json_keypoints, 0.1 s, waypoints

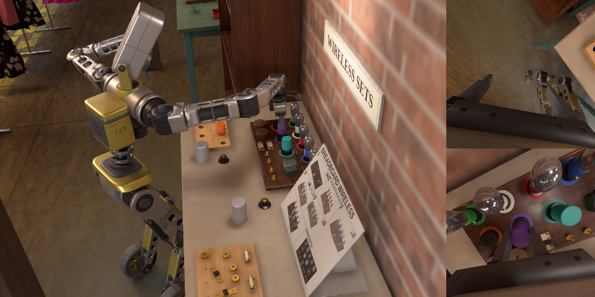R 566 -298 105, 7 -7 -99, -69 -72 0, 36. L 290 370 192, 0 0 -100, 0 -100 0, 110. Base. Camera -650 -1531 1216, 48 66 -58, 78 -63 -7
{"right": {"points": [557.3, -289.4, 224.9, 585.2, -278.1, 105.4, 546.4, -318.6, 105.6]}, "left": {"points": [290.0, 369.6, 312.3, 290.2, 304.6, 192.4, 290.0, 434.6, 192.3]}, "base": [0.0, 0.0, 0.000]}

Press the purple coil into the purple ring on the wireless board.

{"right": {"points": [557.1, -289.8, 221.1, 581.9, -281.0, 101.6, 549.2, -315.2, 101.7]}, "left": {"points": [290.1, 369.1, 313.0, 290.3, 304.0, 193.1, 290.2, 434.0, 192.9]}, "base": [0.0, 0.0, 0.001]}
